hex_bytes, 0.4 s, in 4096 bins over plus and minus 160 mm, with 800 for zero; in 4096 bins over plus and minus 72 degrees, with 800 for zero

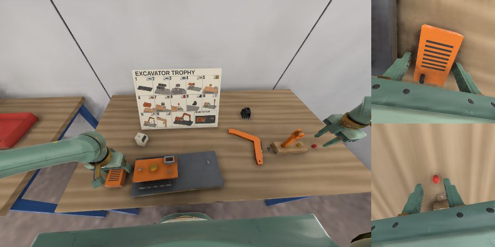R 641 499 304, 0 100 0, 8 0 -100, 42. L -288 533 175, 0 100 0, -100 0 -8, 83. Base. Camera 555, 0 78 63, 100 0 0

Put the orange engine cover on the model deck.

8008008008008008009F08097FE8067F97F48009BD800800800
